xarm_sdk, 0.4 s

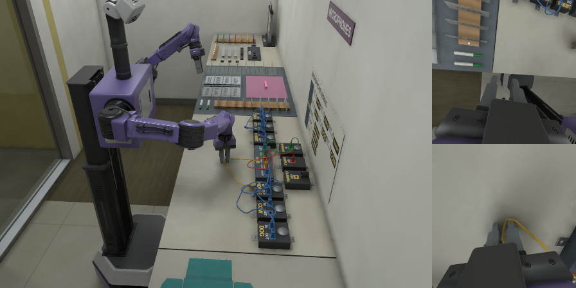R 466 8 13, 0 0 -100, 96 27 0, 17. L 311 490 263, 20 -22 -96, -6 -98 21, 28. Base. Camera 505 -1312 951, -5 84 -54, 100 6 0
right.set_servo_cartesian([465.7, 7.6, 12.7, -179.9, -0.1, 105.9])
right.set_gripper_position(152)
left.set_servo_cartesian([310.5, 490.5, 263.3, 167.6, -12.1, -1.0])
left.set_gripper_position(251)
base.move(0.0, 0.0, 0.0)

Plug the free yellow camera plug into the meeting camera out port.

right.set_servo_cartesian([487.6, -42.2, 12.6, -179.9, -0.1, 114.9])
right.set_gripper_position(151)
left.set_servo_cartesian([310.4, 490.2, 263.5, 167.6, -12.1, -1.0])
